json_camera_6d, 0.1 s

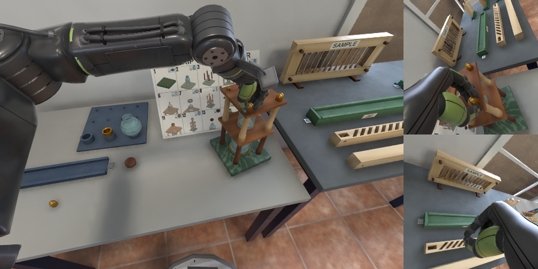R 490 -171 428, 0 67 75, 37 -70 62, 0, tips 15 41 123, 18 52 125, 7 44 68, -10 41 61, -22 40 55. L 118 -71 461, 5 60 80, -81 49 -32, 10, tips 16 -35 123, 24 -61 125, 6 -60 124, -10 -43 56, -22 -42 51. Base. Camera 1304, 0 -66 -75
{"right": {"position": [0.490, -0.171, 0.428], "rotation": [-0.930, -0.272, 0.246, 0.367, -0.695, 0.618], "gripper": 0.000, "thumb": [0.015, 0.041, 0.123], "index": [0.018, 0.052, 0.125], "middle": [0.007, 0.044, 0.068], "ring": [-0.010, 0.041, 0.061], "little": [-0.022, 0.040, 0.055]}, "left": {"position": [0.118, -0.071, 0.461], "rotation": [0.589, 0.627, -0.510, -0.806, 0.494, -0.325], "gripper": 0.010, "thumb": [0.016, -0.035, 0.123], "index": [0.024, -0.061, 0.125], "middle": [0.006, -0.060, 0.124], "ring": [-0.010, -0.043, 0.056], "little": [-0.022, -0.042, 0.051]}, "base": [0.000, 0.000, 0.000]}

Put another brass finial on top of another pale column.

{"right": {"position": [0.490, -0.171, 0.428], "rotation": [-0.930, -0.272, 0.246, 0.367, -0.694, 0.620], "gripper": 0.000, "thumb": [0.015, 0.044, 0.122], "index": [0.018, 0.050, 0.125], "middle": [0.007, 0.044, 0.069], "ring": [-0.010, 0.042, 0.061], "little": [-0.021, 0.040, 0.055]}, "left": {"position": [0.118, -0.071, 0.461], "rotation": [0.590, 0.626, -0.510, -0.806, 0.492, -0.329], "gripper": 0.000, "thumb": [0.017, -0.043, 0.121], "index": [0.023, -0.057, 0.124], "middle": [0.006, -0.056, 0.122], "ring": [-0.010, -0.042, 0.056], "little": [-0.022, -0.042, 0.051]}, "base": [0.000, 0.000, 0.000]}
